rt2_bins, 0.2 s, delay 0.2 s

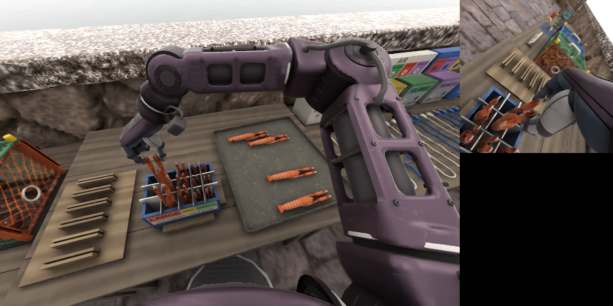R 347 171 243, -1 0 -100, -21 98 0, 18, tips 13 18 105, 12 59 105, 6 38 54, -8 36 48, -18 35 44. Base. Head -1 50. Camera 128 -3 521, 64 -2 -77, -3 -100 0

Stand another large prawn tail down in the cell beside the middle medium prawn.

0 128 128 136 128 128 128 247 128 128 128 128 128 128 128 128 128 128 128 128 128 128 128 128 128 128 128 128
